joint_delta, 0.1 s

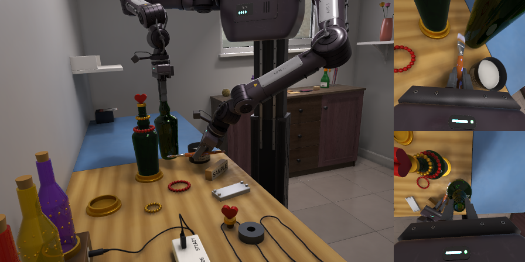R joints 97 74 -117 129 -74 -11 6, 330 -289 267, -1 -1 -100, -68 -73 1, 26. L joints 44 12 -102 75 -22 -12 -118, 331 -161 57, 1 -62 -78, -94 -28 20, 10. Torso joints 931. Base. Camera 1203 327 429, -84 -47 -27, -47 88 -6

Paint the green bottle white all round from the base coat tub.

R501511501503507501490474 L508507502495493516497490 B500500500
